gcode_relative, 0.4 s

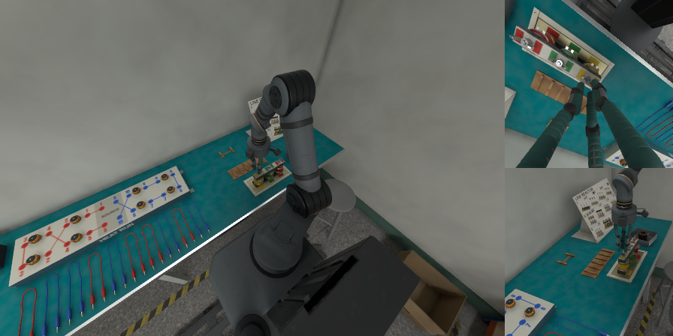R 417 -203 142, 1 0 -100, -97 25 -1, 18. Camera 0 125 829, 50 -35 -79, -58 -82 0

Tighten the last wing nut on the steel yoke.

G91 G1 X-3.1 Y-4.7 Z-21.7 A0.0 B0.0 C0.7 S39.3
